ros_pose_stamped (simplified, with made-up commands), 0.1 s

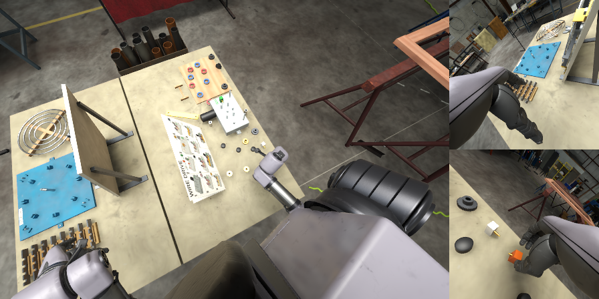R 193 -375 52, 0 0 -100, -1 -100 0, 33, tips 15 23 124, 23 71 125, 5 71 125, -11 40 66, -27 38 59. L 380 394 288, 0 0 -100, -78 -63 0, 96, tips 15 12 123, 26 -105 124, 5 -106 125, -16 -106 122, -40 -102 103. Base. Camera 199 -34 842, 24 -21 -95, -66 -75 0
right_pose: {position: {x: 0.1930, y: -0.3752, z: 0.0524}, orientation: {x: -1.000, y: 0.005, z: -0.001, w: 0.000}}
right_gripper: {position: 0.0327}
right_thumb: {thumb_x: 0.0149, thumb_y: 0.0231, thumb_z: 0.1242}
right_index: {index_x: 0.0226, index_y: 0.0711, index_z: 0.1254}
right_middle: {middle_x: 0.0050, middle_y: 0.0707, middle_z: 0.1248}
right_ring: {ring_x: -0.0113, ring_y: 0.0402, ring_z: 0.0656}
right_little: {little_x: -0.0270, little_y: 0.0376, little_z: 0.0594}
left_pose: {position: {x: 0.3795, y: 0.3936, z: 0.2875}, orientation: {x: 0.902, y: -0.431, z: -0.001, w: 0.001}}
left_gripper: {position: 0.0960}
left_thumb: {thumb_x: 0.0150, thumb_y: 0.0120, thumb_z: 0.1231}
left_index: {index_x: 0.0259, index_y: -0.1054, index_z: 0.1244}
left_middle: {middle_x: 0.0050, middle_y: -0.1062, middle_z: 0.1253}
left_ring: {ring_x: -0.0161, ring_y: -0.1063, ring_z: 0.1217}
left_little: {little_x: -0.0397, little_y: -0.1020, little_z: 0.1032}
base: {forward: 0.0000, left: 0.0000, turn_left: 0.000}

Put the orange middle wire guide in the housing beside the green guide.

right_pose: {position: {x: 0.1951, y: -0.3743, z: 0.0374}, orientation: {x: -1.000, y: 0.007, z: -0.001, w: 0.000}}
right_gripper: {position: 0.0324}
right_thumb: {thumb_x: 0.0150, thumb_y: 0.0235, thumb_z: 0.1242}
right_index: {index_x: 0.0222, index_y: 0.0705, index_z: 0.1253}
right_middle: {middle_x: 0.0050, middle_y: 0.0702, middle_z: 0.1247}
right_ring: {ring_x: -0.0115, ring_y: 0.0404, ring_z: 0.0650}
right_little: {little_x: -0.0273, little_y: 0.0377, little_z: 0.0592}
left_pose: {position: {x: 0.3798, y: 0.3935, z: 0.2873}, orientation: {x: 0.902, y: -0.432, z: -0.001, w: 0.002}}
base: {forward: 0.0000, left: 0.0001, turn_left: 0.000}
